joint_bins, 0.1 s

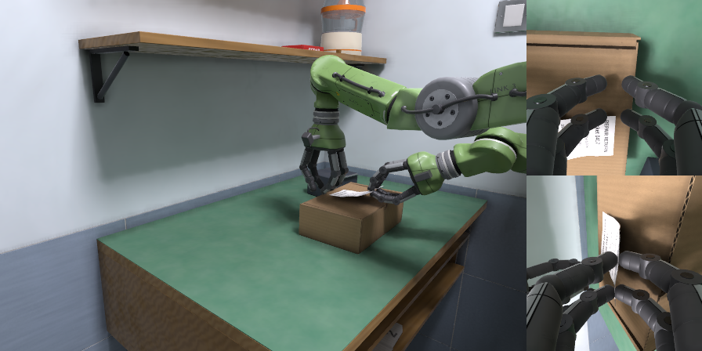R joints -45 -37 29 105 121 58 34, 456 -11 116, 87 13 -47, -46 -8 -88, 0, tips 18 -4 145, 18 12 145, -18 7 146, -18 -7 146. L joints -15 9 53 43 131 134 -32, 558 67 118, 0 0 -100, 100 4 0, 13, tips 19 14 147, 18 -15 147, -18 -15 147, -18 15 147. Torso joints 701. Base. Camera 97 794 366, 65 -72 -26, -74 -67 1

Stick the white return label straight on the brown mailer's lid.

130 127 128 128 131 125 126 1 128 128 128 128 128 128 128 128 128 128 128 128 128 128 128 128 128 128 128 27 128 128 128 128 128 128 128 128 128 128 128 128 128 128 128 128
